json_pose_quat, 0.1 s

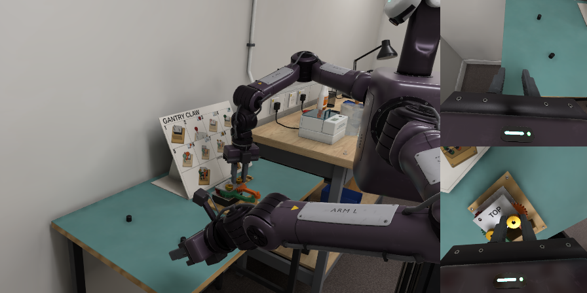R 478 -144 89, 1 -1 -100, -78 -63 0, 25. L 483 319 115, 71 -27 -65, -36 -93 0, 32. Base. Camera 229 920 604, 27 -90 -35, -95 -31 6
{"right": {"position": [0.478, -0.144, 0.089], "rotation": [0.004, 0.902, -0.431, 0.005], "gripper": 0.025}, "left": {"position": [0.483, 0.319, 0.115], "rotation": [0.077, 0.892, -0.163, 0.414], "gripper": 0.032}, "base": [0.000, 0.000, 0.000]}

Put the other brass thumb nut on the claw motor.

{"right": {"position": [0.477, -0.144, 0.088], "rotation": [0.001, 0.766, -0.643, 0.003], "gripper": 0.013}}
